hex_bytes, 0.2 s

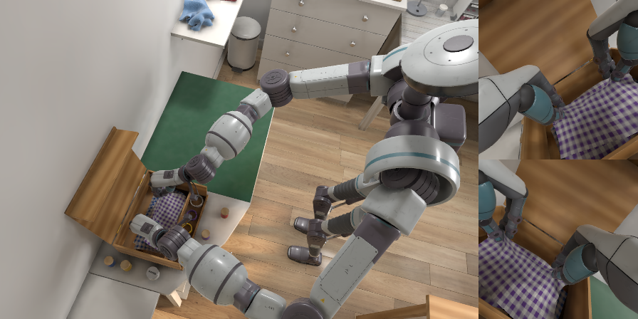R -212 1239 524, -25 97 -5, -96 -24 12, 0, tips 21 47 154, 30 63 155, 6 61 155. L -250 1238 375, -20 97 16, 89 24 -38, 0, tips 21 -47 154, 30 -64 155, 5 -60 154. Base. Camera 1328, 8 87 49, 100 -9 0

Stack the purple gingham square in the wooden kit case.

7EA8338937C78097FDFEE8008008008008008008008008007EC7C589382C802803FFF800800800800800800800800800800800800
